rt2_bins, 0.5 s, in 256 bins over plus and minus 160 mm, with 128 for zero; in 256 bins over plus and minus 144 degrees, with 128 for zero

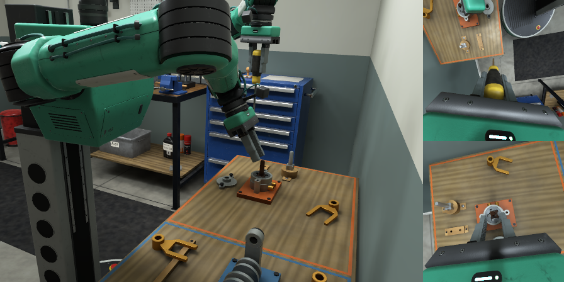R 517 7 102, 50 -8 -86, -14 -99 1, 30. L 469 214 304, 0 1 -100, -89 46 0, 29. Base. Camera 615 -777 398, -26 91 -32, 96 29 4

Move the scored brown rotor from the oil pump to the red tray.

0 138 127 111 128 128 128 186 128 128 128 128 128 128 255 128 128 128
